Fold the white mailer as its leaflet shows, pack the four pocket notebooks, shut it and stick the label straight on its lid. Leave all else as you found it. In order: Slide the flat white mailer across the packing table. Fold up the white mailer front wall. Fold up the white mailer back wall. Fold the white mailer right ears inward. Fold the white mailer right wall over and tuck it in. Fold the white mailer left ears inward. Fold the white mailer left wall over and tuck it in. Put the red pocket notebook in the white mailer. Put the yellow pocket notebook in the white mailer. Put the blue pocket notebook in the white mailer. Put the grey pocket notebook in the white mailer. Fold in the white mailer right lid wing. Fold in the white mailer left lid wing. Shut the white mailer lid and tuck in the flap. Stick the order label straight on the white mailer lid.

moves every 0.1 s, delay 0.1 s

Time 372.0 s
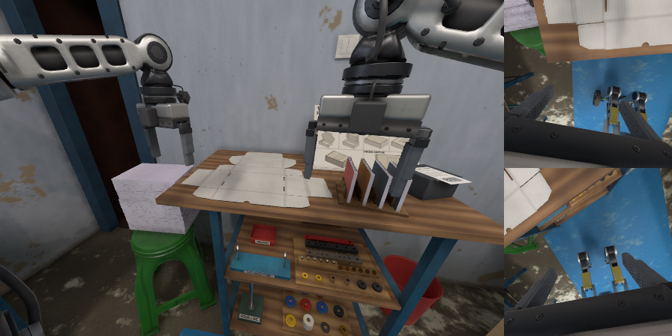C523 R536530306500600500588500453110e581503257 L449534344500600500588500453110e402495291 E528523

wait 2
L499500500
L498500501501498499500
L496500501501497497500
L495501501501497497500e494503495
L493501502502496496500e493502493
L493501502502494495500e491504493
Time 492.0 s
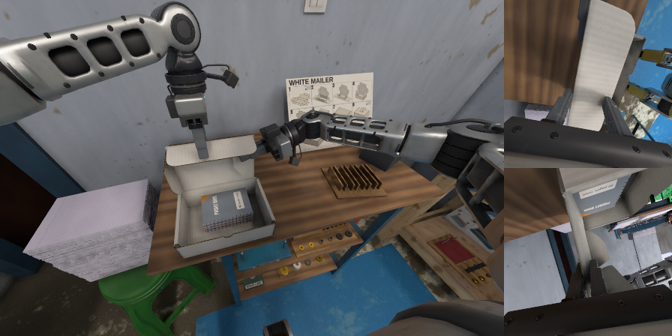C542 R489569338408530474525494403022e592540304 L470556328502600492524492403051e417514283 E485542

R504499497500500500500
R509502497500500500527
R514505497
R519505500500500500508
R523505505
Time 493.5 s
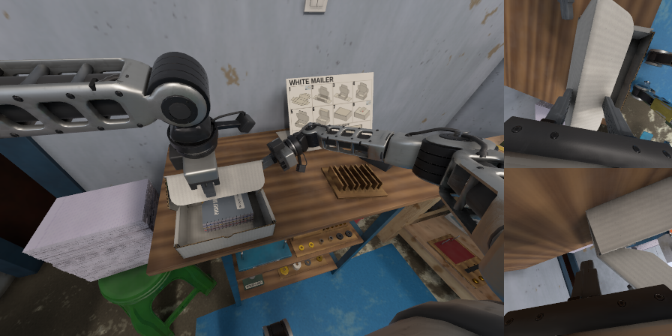C542 R496590345414542472525486404000e586546306 L475567311493595529524530408051e408513279 E485542

R482513487 L503529487504500501500
R492505493 L501523493
R497502496 L501518497503500501500
L500516497508500502500
L500515497511500503500
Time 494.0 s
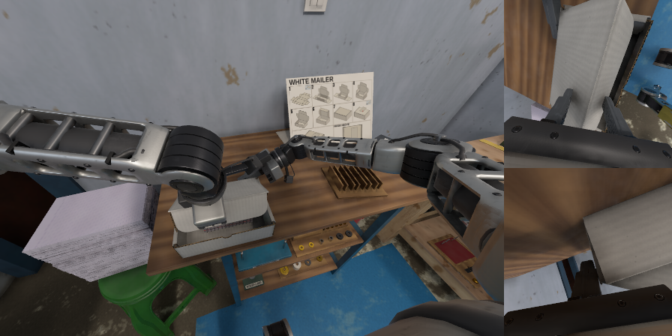C542 R488595340414542472525486404000e583548307 L476579304490592537523539411052e410518281 E485542

L500514498509499503500
L500511499503499501506
L500506498494500498500
L501502496486500496506
L501500495483500495500
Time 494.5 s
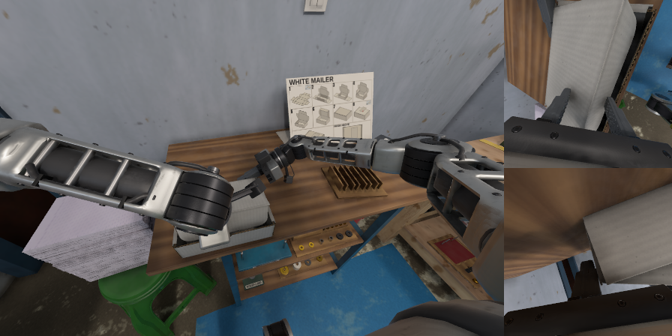C542 R487595340414542472525486404000e583548307 L477585302488589545522546414058e413521282 E485542

L501501495484500495504
L502503494484500495500e493504497
L502506494485500496507
L502509493490500497500
L501512493495500499500
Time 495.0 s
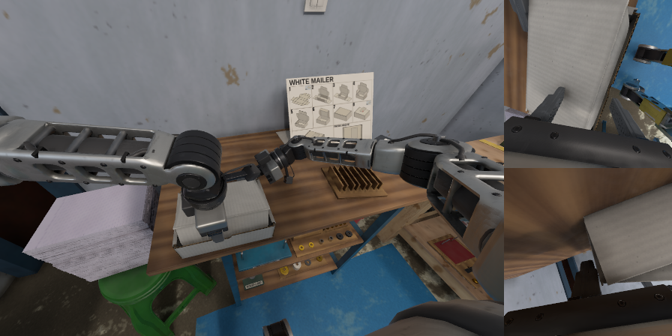C542 R487596339414542471525486404000e583548307 L477586299496598517525518405077e409523281 E485542

L501514495
L501514498500500500500
L501513500
L500510500
L500506500
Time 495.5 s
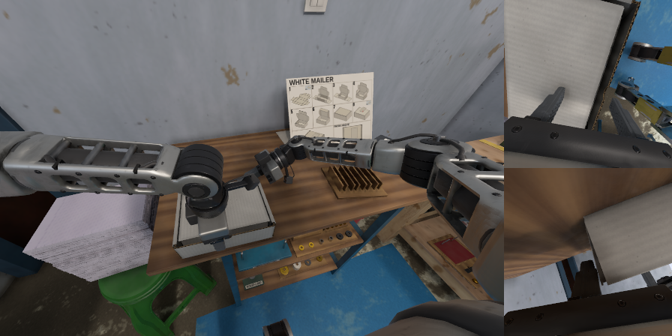C542 R487596339414542472525486404000e583548307 L478593298496599514526514404076e409527281 E485542

L502503501502500501500
L508498503509500502500
L518495507512501503500
R501500499 L526496513
R501500498 L527499518
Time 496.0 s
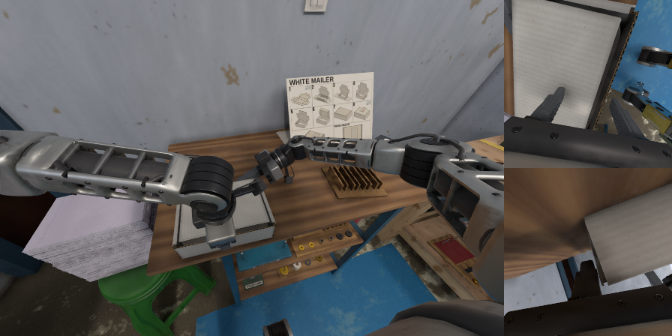C542 R487596339414542471525486404000e583548307 L482592299493597525525526407076e414526283 E485542

R501500496 L517500517
R501500494 L507500513
R500500494 L501500509
R499501497 L500499504
R498501502 L501495499
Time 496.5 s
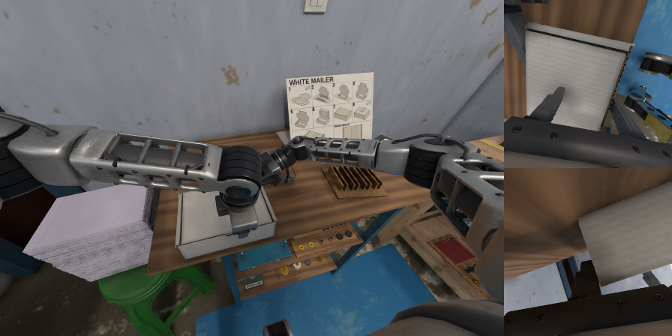C542 R488595339414542472524487404000e584548307 L490592305493597525524526406078e423527286 E485542

R500495507 L499488496e498490499
R507482510 L493478495
R513471511 L488471495
R516467511 L486469495
R513472508 L488474497
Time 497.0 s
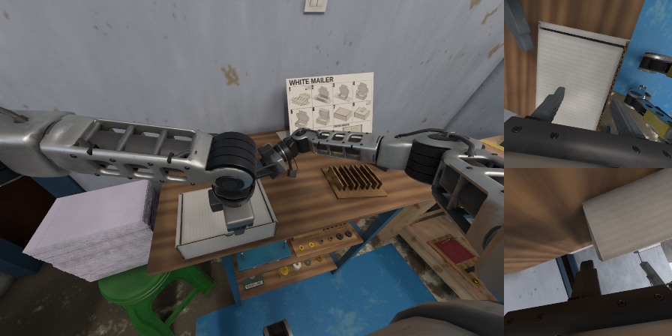C542 R492587343414542472525486404000e586543307 L486582303493596526524527407076e418520284 E485542

R507485504 L494486499
hold
L500500500
hold
B500500502
B500500510
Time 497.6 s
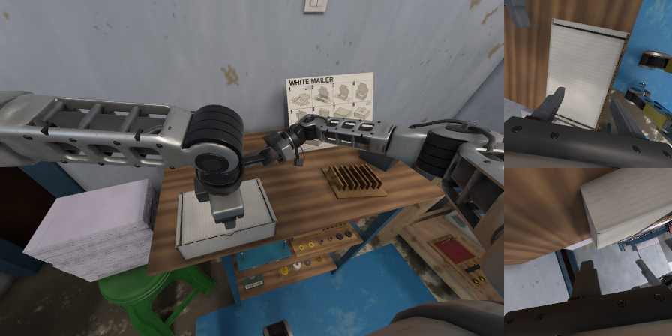C542 R494581345414542472525486404000e587541307 L484576303493596526524527407076e416518283 E485542

B500500524
R499500500 B500500538
L499500500 B500500549
R499500500 L499500500 B500500559
R499500500 B500500566
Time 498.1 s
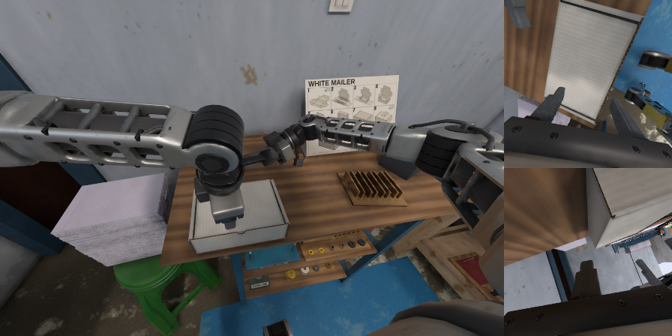C542 R494581345414542471525486404000e587542307 L484576303493596526524527407076e416518283 E485542

B500500571
B500500573
B500500572
B500500568
B500500561
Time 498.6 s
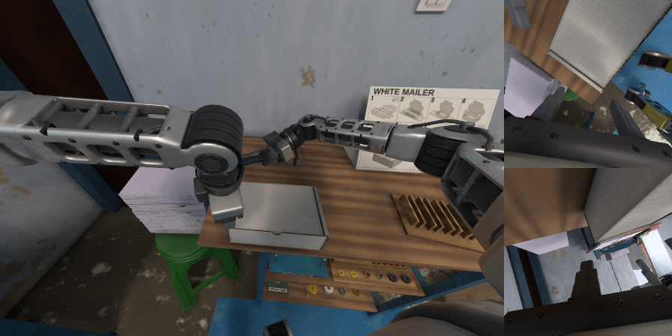C542 R494581345414542471525486404000e585542309 L484576303493596526524527407076e414518281 E485542

B500500552
B500500542
R501500500 B500500530
B500500516
R502500500 L501500500 B496500504
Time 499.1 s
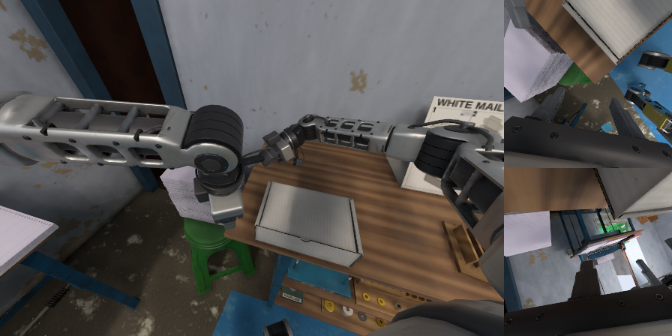C542 R494581345414542471525486404000e587542307 L484576303493596526524527407076e416518283 E485542

B487500499
B474500499
L500499498501500500500 B461500500
B450500500
B443500500
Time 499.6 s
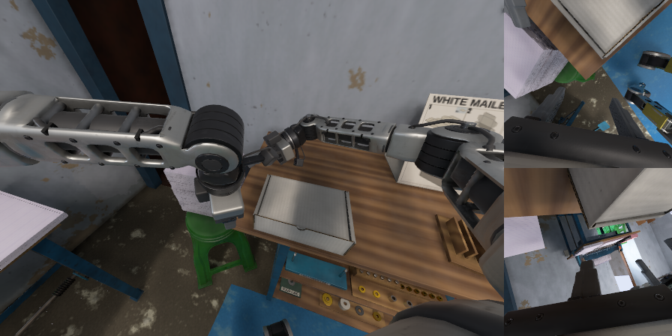C542 R494581344414542471525486404000e587541306 L484576302493596526524527407076e416518283 E485542

B440500500
B440500500
B444500500
B451500500
B460500500
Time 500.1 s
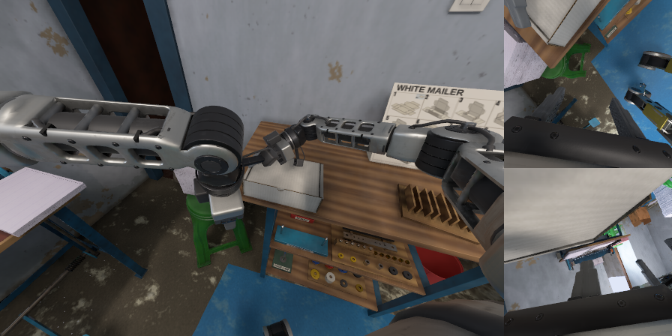C542 R494581345414542472525486404000e587542307 L484576303493596527524528407076e416518283 E485542

B472500500
B485500500
L500501502
hold
hold
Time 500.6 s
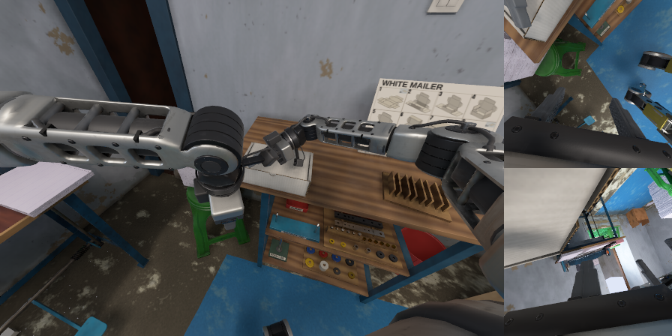C542 R494581345414542472525486404000e587542307 L484576303493596527524528407076e416518283 E485542

hold
hold
hold
B500500499
B501500493
B502500481
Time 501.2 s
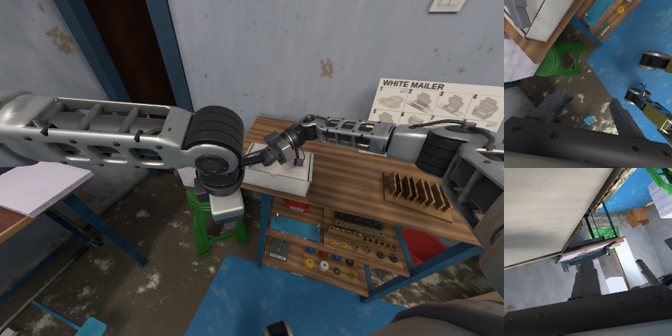C542 R494581345414542472525486404000e587542307 L484576303493596527524528407076e416518283 E485542

R501500500 B504500466
L501500500 B505500453
R502500501 B506500443
L501500500 B507499436
B508499431
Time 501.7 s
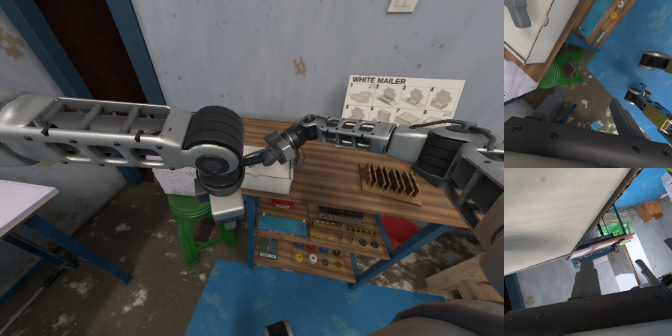C542 R495581345414542472525486404000e587541306 L484576303493596527524528407076e416518283 E485542

B508499428
B507500428
B507500431
B507500437
B506500446
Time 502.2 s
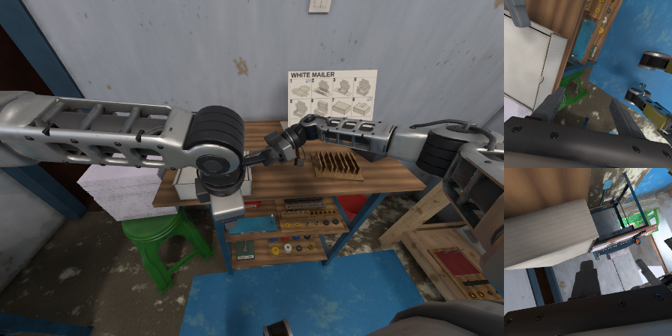C542 R495581345414542472525486404000e587541306 L484576303493596527524528407076e416518283 E485542

B504500457
R499500499 B503499470
B502499483
R498500500 L499500500
hold
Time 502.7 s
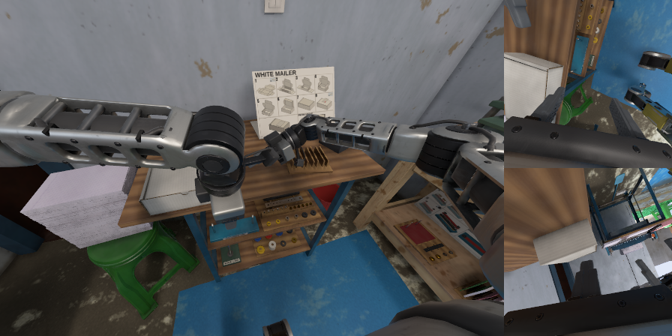C542 R495581345414542472525486404000e587542306 L484576303493596527524528407076e416518283 E485542

hold
hold
hold
R513498512496513502500 L481500510499500498493
R526496523491525505500 L462500521498501497486
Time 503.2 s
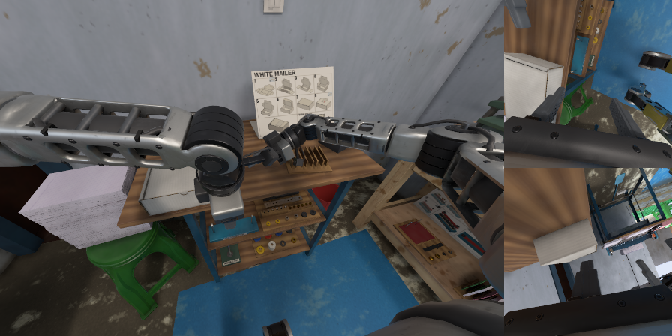C542 R494581345414542472525486404000e587542307 L484576303493596527524528407076e416518283 E485542

R531495527490529506500 L455499524498501496500
R530495528490530506500 L456499524499501496493
R531495528490530506500 L456500524499501497500
R531495528490530506500 L456501524498500497493
R530496527490530506500 L456501524498500496500
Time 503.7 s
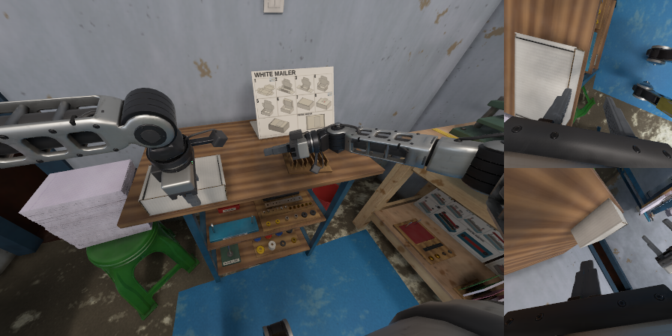C542 R510579359406531514476469408000e603542295 L461576315500597524524523406055e396522272 E485542

R530496527490529506500 L456501524499501496494
R531495528490529506500 L456502524499501497500e486503485
R531496527490529506500 L457503524498501497493e489502487
R532496525490528507500 L457503524499501497500
R534497521491525508514 L457503523499500497493
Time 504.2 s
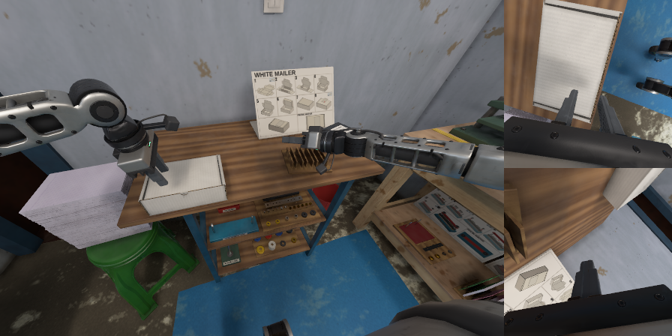C542 R527576374423528557437449441000e610539286 L437577328507598520524518405035e386524263 E485542

R536500512493518509507 L462502521499500497500
R536503503494512511500 L468502518499501497500
R537503500495509512506e510513478 L474502515499501498500
R539502499496509513500e509509479 L484501508
R541502500496509514505
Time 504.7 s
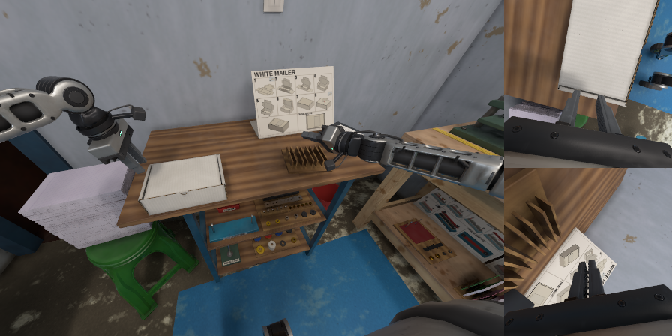C542 R547576379440525576435430471008e615542278 L418578339513598517524514404028e386527262 E485542

R546503500495510515500 L500500500
R549504500494511517504
R552504500493512517500
R552505500493512517503
R551505501494512517500
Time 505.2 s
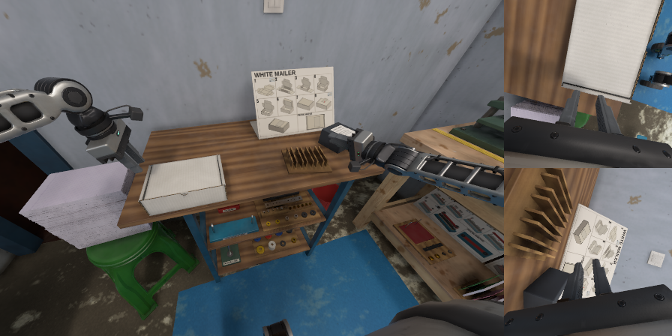C542 R572578379450517585455411491017e620542268 L416579340513598518524514404028e386527262 E485542

R549506502495512517500
R547507504496511516500
R545508506496509515504
R540510511498507514500
R532514517501506511500
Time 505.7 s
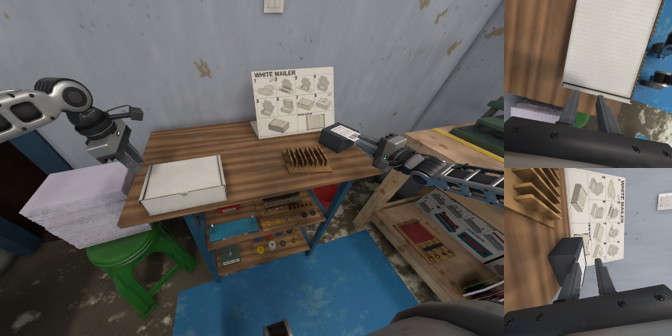C542 R599582380463512592485401506024e621541266 L416579340513598518524514404028e386527262 E485542

R524518522504504508500
R517519525506502506500
R508515520505500504500
R502507509
hold
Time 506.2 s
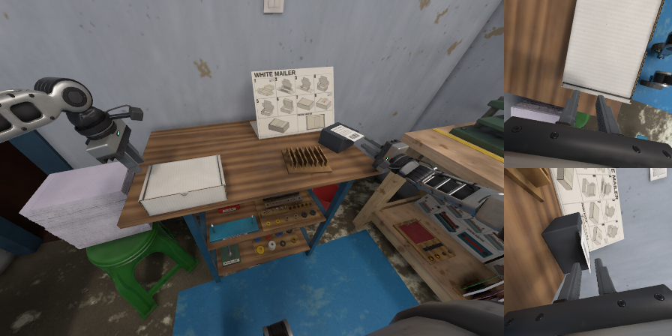C542 R611590391467500594500400500024e610559277 L416579340513598518524514404028e386527262 E485542

hold
R500500502
R497500508
R494501514
R492502517500501500500
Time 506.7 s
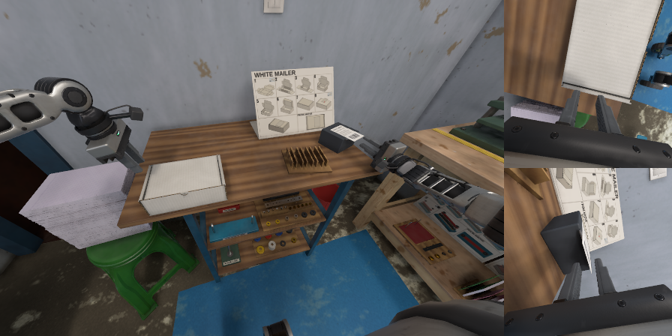C542 R610590393467500594500400500024e607560281 L416578340513598518524514404028e386527262 E485542

R492501517500501500492
R495501510
R499500503
hold
R500500500500500500484
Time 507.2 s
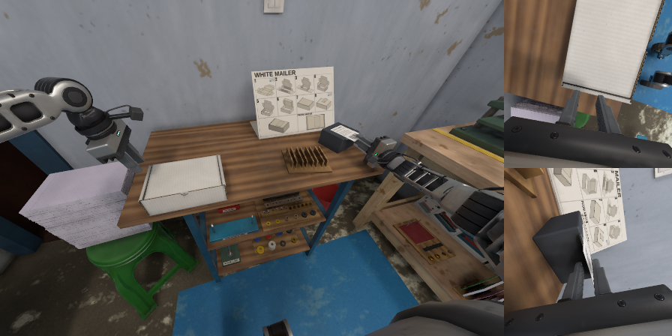C542 R608591399468500595500400500016e603561285 L416579340513598518524514404028e386527262 E485542

R500500500
hold
hold
Re499505498
Re498508497
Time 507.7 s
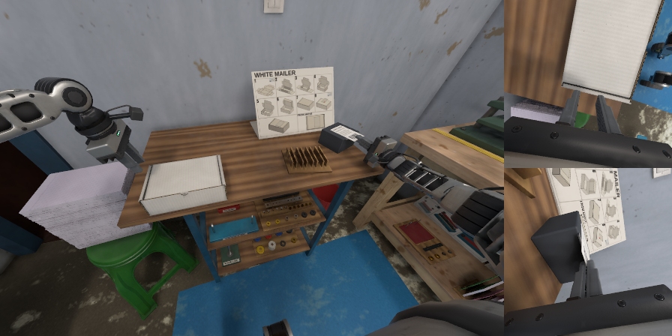C542 R608590399468499595500400499000e603561285 L416579340513598518524514404028e386527262 E485542

Re497508497
Re496508497
Re496508498
Re495508498
Re495508498
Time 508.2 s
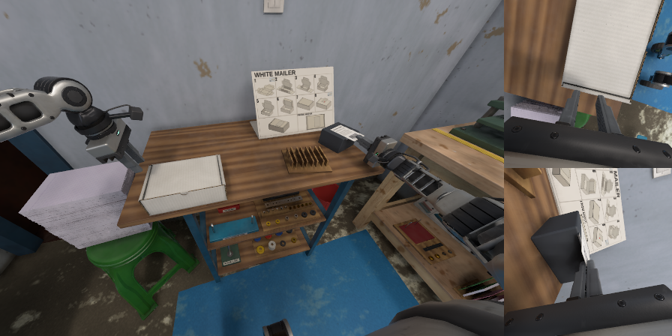C542 R608590399468499595500400499000e600566284 L416578340513598518524514404028e386527262 E485542

Re494508499
Re494508499
R500497500
R500490499
R501479498
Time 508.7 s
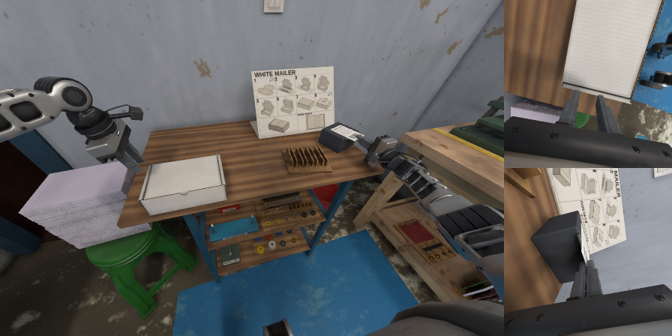C542 R608589399468500595500400500000e599569283 L416578340513598518524514404028e386527262 E485542

R502474497
R502475497 L500500500
R501478496
R488485491500501500500
R469494483499503499500
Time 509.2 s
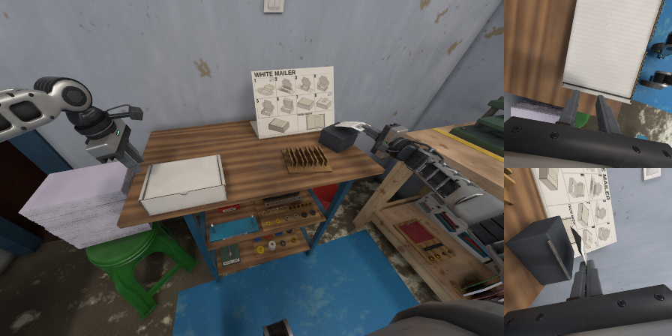C542 R608577397468500595500400500000e606565277 L416578340513598518524514404028e386527262 E485542

R457499478499505500500
R454499476500505500500
R452499476500505500500
R452498476500505500500
R453498476500504500500
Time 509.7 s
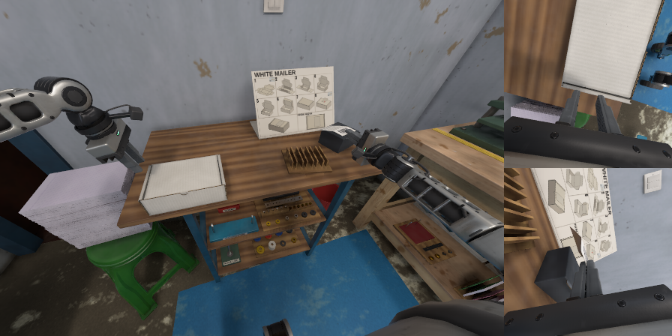C542 R584576385477502597500400502000e610570261 L416578340513598518524514404028e386527262 E485542

R453499477500504499500
R452499477499505499500e489515493
R452499476499505500500e486516496
R453498477500505500500
R453499477500504500500
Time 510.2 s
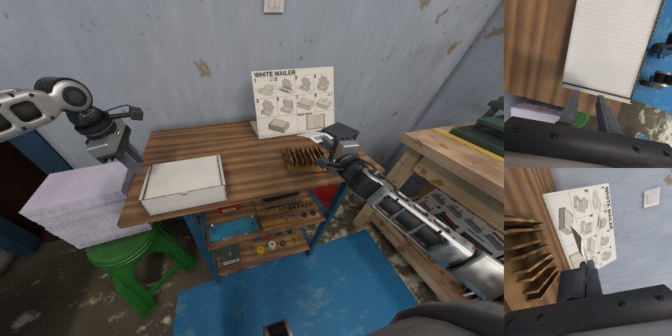C542 R558576371487503599499400503000e604580255 L416578340513598518524514404028e386527262 E485542

R453499478499504500500
R453500478499504500500
R453500479500504500500
R453500480500503499500
R453499480499503499500
